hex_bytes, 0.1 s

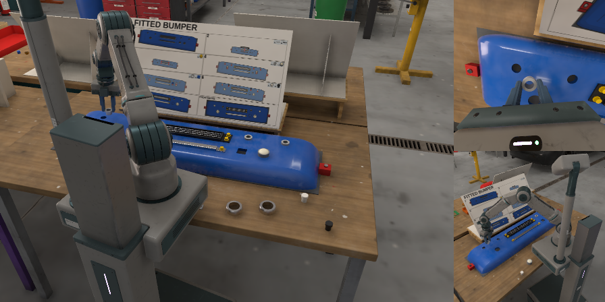R -503 766 1411, -9 100 -1, 100 9 0, 31. Base. Camera 890, 0 57 82, 100 0 0

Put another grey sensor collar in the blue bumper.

84579F83B800800800CF9800800800
